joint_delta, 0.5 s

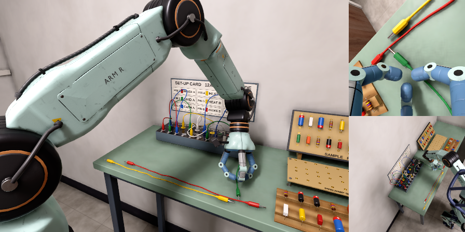R joints 10 43 84 -18 66 -32, 444 -162 27, -40 -25 -88, 75 48 -47, 16, tips 0 -16 133, 14 8 133, -15 8 132. Torso joints 231. Base. Camera -66 -344 428, 71 61 -34, 64 -76 -3

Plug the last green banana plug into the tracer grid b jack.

R502507535484455499499t500500500i500500500m500500500
